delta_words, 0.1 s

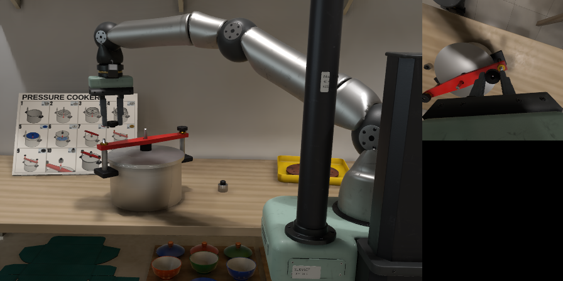R -263 245 1232, 1 100 0, -93 1 -36, 30. Base. Camera 498, 0 23 97, 100 -2 0

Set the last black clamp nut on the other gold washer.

R left 20 down 21 near 3 ccw 18 close 8 B500500500
